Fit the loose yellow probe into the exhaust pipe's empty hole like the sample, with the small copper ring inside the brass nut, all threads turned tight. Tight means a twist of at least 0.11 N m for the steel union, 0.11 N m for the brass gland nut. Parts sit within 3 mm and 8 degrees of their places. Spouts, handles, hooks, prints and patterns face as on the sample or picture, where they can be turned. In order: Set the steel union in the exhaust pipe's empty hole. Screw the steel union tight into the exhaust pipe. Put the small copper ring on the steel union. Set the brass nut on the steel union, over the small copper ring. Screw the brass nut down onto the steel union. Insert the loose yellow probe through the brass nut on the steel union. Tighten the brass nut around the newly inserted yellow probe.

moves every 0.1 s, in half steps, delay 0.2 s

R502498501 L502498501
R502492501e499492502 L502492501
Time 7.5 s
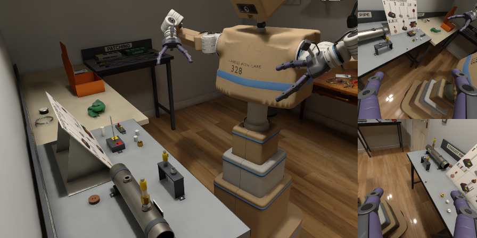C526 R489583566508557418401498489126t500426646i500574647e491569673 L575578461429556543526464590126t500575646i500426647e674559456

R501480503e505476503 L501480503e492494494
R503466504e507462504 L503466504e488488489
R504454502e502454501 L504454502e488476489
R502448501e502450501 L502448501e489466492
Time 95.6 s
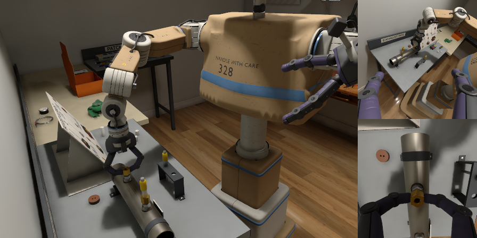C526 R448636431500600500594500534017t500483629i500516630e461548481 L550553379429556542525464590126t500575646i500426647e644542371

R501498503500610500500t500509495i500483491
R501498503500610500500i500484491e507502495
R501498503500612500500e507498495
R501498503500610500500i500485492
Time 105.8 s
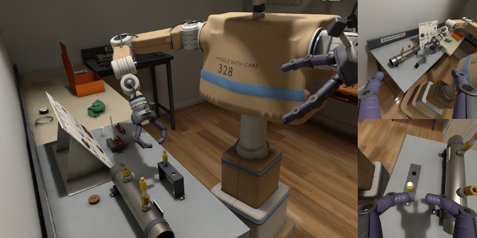C526 R472629457536577447422495438026t500479630i500521631e439559544 L550553379429556543525464590126t500575646i500426647e644542371

R505508507496504491500
R503502504
hold
hold
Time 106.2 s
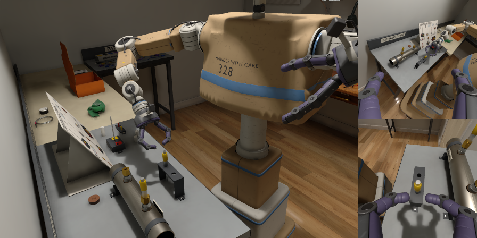C526 R475632460541569440418500443026t500479630i500521631e441564554 L549553379429556542525464590126t500575646i500426647e643542370

hold
hold
R500498500
hold
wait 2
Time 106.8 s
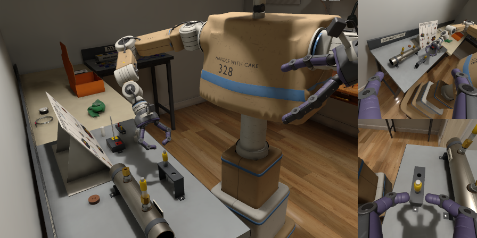C526 R475632460541569440418500443026t500479630i500521631e442564554 L549553379429556542525464590126t500575646i500426647e643542370

R508504490
R516514479
R523526471
R523534471
R517528482
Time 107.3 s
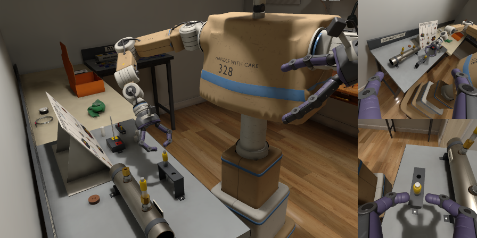C526 R476633457541569441418500443026t500479630i500521631e441565551 L549553379429556542525464590126t500575646i500426647e644542371

R507516492
R503508499
hold
hold
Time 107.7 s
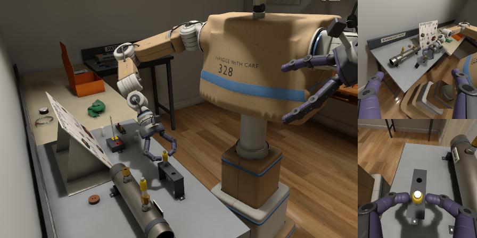C526 R479640452541569441418500443026t500479630i500521631e441570545 L549553379429556542525464590126t500575646i500426647e644542371

hold
R501496503t500505500i500495500
hold
Ri500495500
Rt500503500i500495500
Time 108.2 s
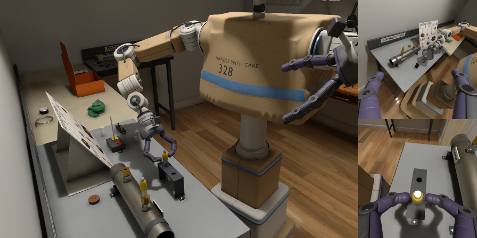C526 R479640452541569440418500443022t500481630i500519631e441570545 L550553379429556542525464590126t500575646i500426647e644542371

Ri500495500
Rt500498499i500499499
Rt500501498i500496497
R501496503t500504496i500492495
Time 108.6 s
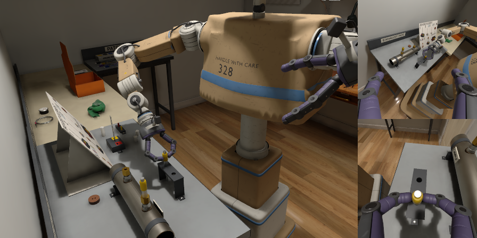C526 R479640452541569440418500443015t500484631i500515631e441570545 L550553379429556542525464590126t500575646i500426647e644542371

R501482503t500507496i500490495
R501464503t500506497i500492496
R501438503t500507497i500491496
R500414500e491454504
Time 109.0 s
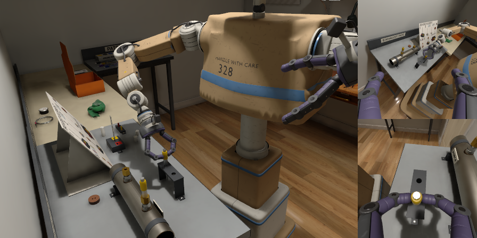C526 R479638453541569440418500443013t500484629i500513629e441569546 L549553379429556542525464590126t500575646i500426647e644542371

R500402500500498500500
R496398498500494500500i500490496
R485398490502486501500
R470404479504478502500
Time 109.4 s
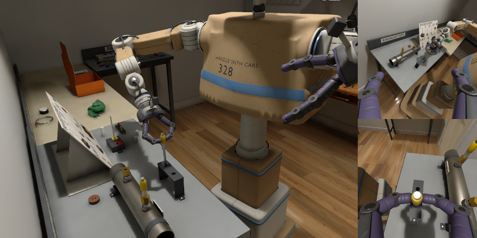C526 R479620452541569441418500443012t500484629i500513629e440561547 L550553379429556542525464590126t500575646i500426647e644542371

R454420463504472502500
R440436451502468501500
R430460444500466500500e503450394
R427480442501466498500
